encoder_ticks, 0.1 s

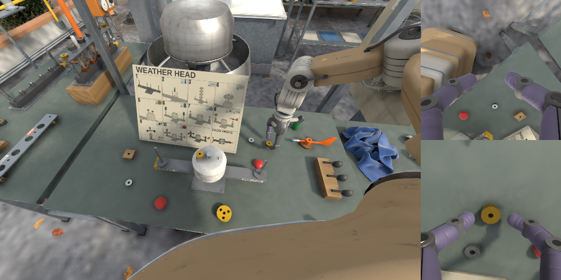R joints 93 51 -125 90 -57 2 -31, 373 -409 31, -1 0 -100, -94 33 1, 38, tips 0 -28 146, 0 27 146. L joints 146 58 -137 117 -81 24 -20, 318 413 265, 0 0 -100, 94 34 0, 33, tips 0 25 146, 0 -24 146. Torso joints 600. Base. Camera 85 -27 600, 55 -22 -81, -37 -93 0
3104,2625,626,3077,1397,2068,1698,38,0,-28,146,0,27,146,3710,2709,490,3384,1127,2326,1819,33,0,25,146,0,-24,146,600,0,0,2048

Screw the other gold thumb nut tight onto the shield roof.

3083,2619,626,3064,1415,2061,1693,38,0,-27,146,0,26,146,3711,2709,490,3385,1126,2326,1819,33,0,25,146,0,-24,146,600,0,0,2048
